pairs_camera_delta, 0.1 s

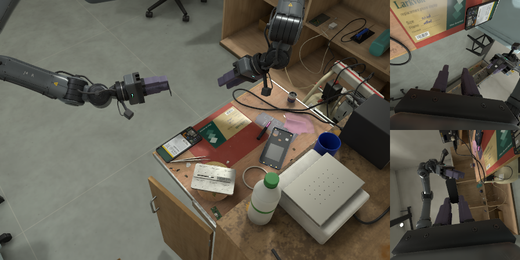R -100 -152 1082, 96 -22 15, 1 60 80, 20. L 103 -158 1117, -69 31 65, -70 -10 -70, 32. Camera 1696, -1 -60 -80

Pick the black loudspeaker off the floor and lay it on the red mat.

R: position x=+17 y=+9 z=-3 rotation rx=+0.0 ry=+0.0 rz=+0.1 grip=-3 | L: position x=+5 y=+14 z=-10 rotation rx=-1.7 ry=-7.3 rz=+3.6
